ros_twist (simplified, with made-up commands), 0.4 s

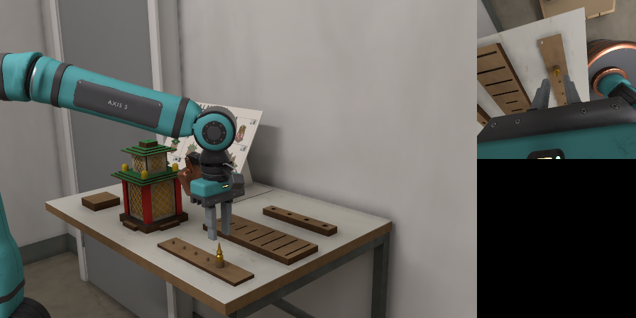R 473 -252 90, 0 0 -100, -98 -22 0, 27. Camera 22 -1142 502, 48 84 -25, 87 -50 -2

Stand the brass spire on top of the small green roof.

twist: {linear: {x: 0.000, y: 0.000, z: 0.000}, angular: {x: 0.00, y: 0.00, z: 0.00}}
gripper: {position: 0.027}
